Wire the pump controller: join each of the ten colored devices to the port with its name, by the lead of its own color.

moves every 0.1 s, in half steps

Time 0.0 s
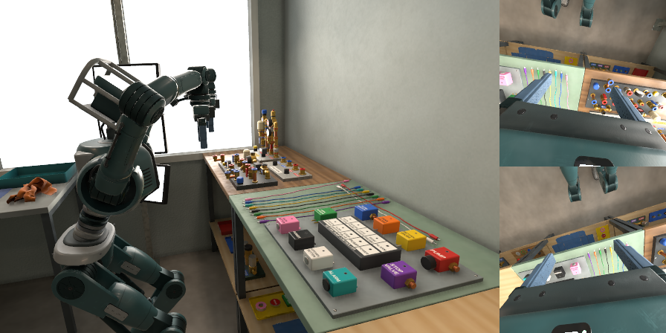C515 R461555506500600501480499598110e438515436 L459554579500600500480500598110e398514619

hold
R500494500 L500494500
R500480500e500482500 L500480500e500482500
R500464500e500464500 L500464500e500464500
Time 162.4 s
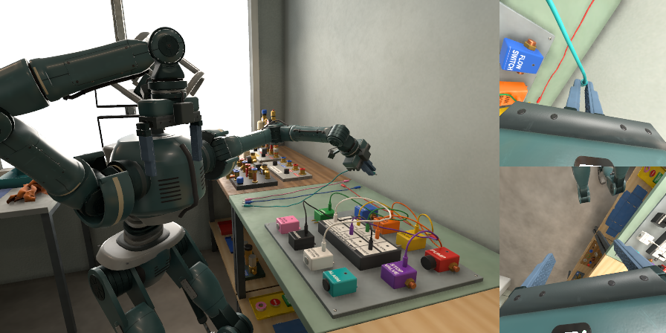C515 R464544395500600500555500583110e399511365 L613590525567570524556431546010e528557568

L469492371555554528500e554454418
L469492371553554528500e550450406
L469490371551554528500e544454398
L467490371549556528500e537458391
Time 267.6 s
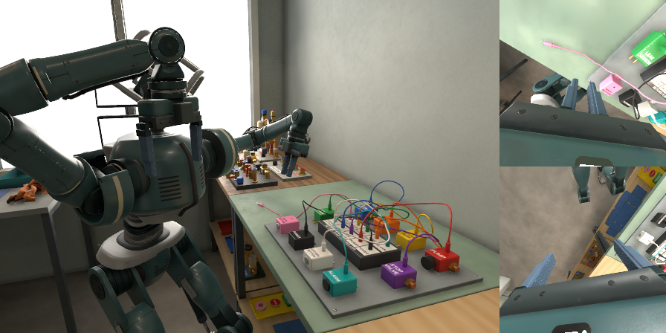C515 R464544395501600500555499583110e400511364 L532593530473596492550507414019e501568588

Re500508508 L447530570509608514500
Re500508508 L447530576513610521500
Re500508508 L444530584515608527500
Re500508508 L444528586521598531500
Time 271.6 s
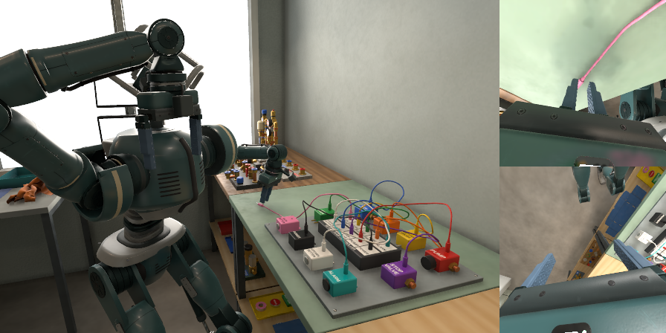C515 R464540395500600500555499583110e400508365 L513625550476596514442497419019e469581592

R500468500e500468500 L500502500e496470500
R500464500e500464500 Le496468498
R500462500e500460500 Le496466498
R500462500e500460498 Le498464498
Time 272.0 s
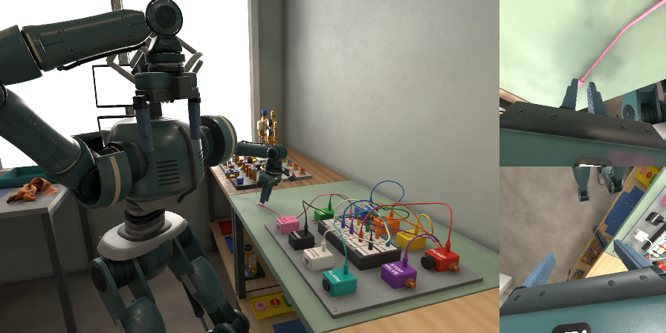C515 R464531395501600500555499583110e400500365 L513625550476596514442497419019e469573592

R500464500e500462498 Le500464500
R500466500e500466500 Le502466500
R500472500e500472500 Le502472500
R500476500e500476500 L500498500e502478500
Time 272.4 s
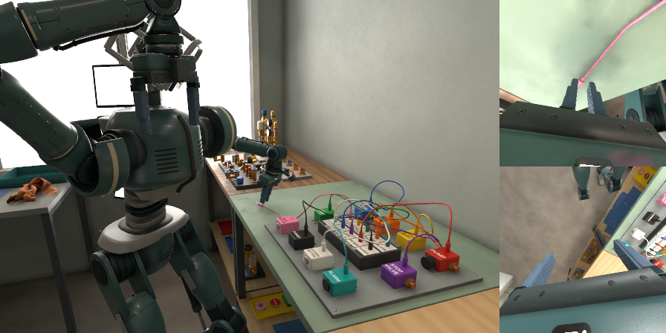C515 R464524395501600500555499583110e400492365 L513625550476596513442497419019e469566591

R500482500e500482500 Le502484500
R500490500e500490500 L500498500
hold
hold
hold
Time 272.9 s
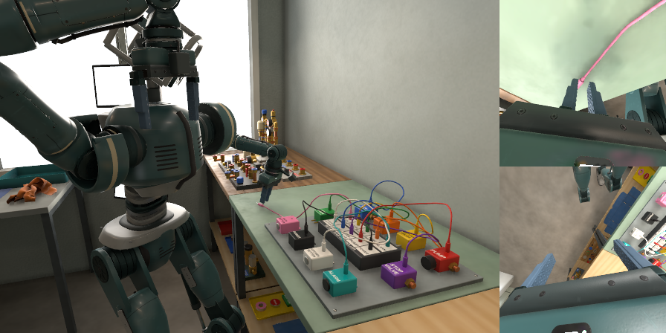C515 R464522395501600500555499583110e400490364 L513625550476596513442497419019e469564591

L494500504510506508504e520508497
L490502510519512519500e544510496
L489504512527516527500e578496495
L488506511533518533500e604476494
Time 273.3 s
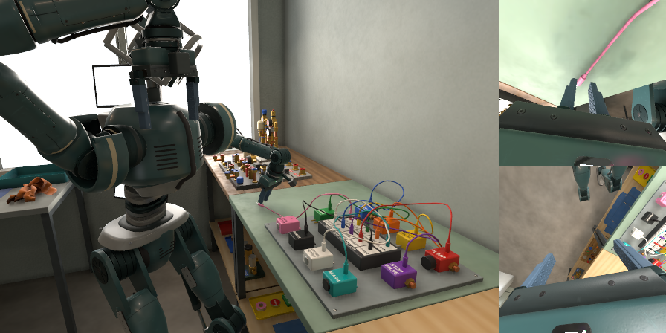C515 R464522395501600500555499583110e400489364 L512625552469592524438499422023e479564591

L489510512527514527500e591474490
L492516510517510517500e560478491
L494518506508504508500
L498514502
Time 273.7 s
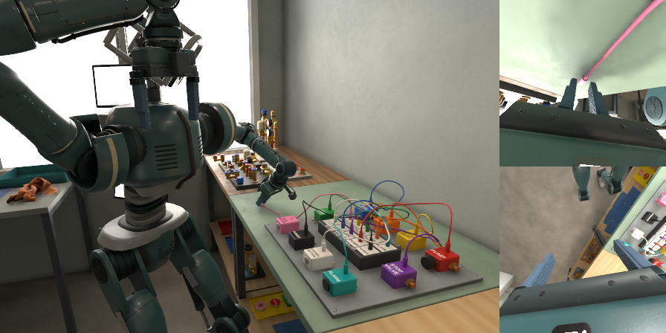C515 R464522395501600500555499583110e400489364 L510628554457579543430501429023e494560589

L500510498
hold
L502502500
hold
L500500500
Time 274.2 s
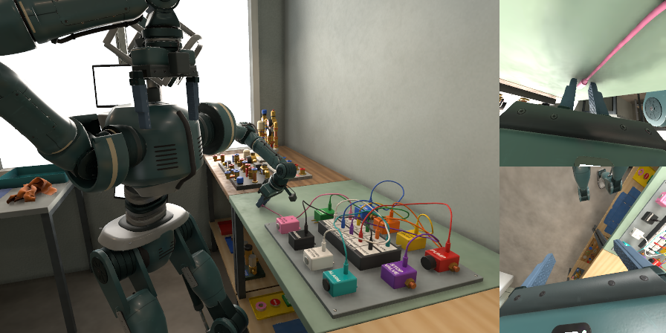C515 R464522395501600500555499583110e400489364 L510630554456579543430501428023e494560589

hold
hold
hold
L500500500500500500477
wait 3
